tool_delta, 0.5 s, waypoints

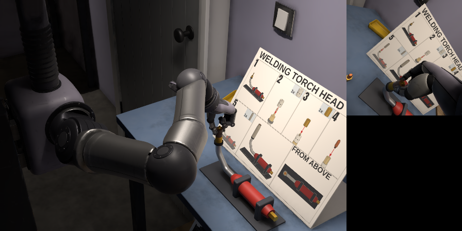R 115 748 982, 0 100 0, 87 0 50, 5, tips 13 26 104, 13 51 106, 5 37 60, -8 34 53. Base. Camera 894, 0 58 81, 100 1 0

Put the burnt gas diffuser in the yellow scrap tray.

R500500470500500500495t500509498i501492498m500500496r500500497 B500500500
